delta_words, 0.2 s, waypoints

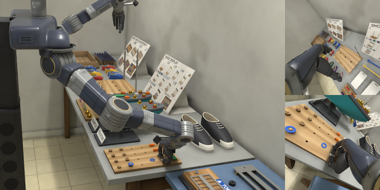R 137 755 1287, -2 100 6, -34 -6 94, 0, tips 18 35 106, 21 56 108, 7 43 68, -10 40 61, -21 40 54. L -115 324 2089, 0 100 0, -1 0 -100, 96, tips 15 12 123, 21 -106 124, 4 -106 125, -13 -107 122, -28 -104 102. Base. Camera 753, 2 33 94, 100 -6 0

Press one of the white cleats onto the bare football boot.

R up 5 open 1t501503499i499496498m500500497r500500498l500500499 L right 0 tipaway 0 B500500500
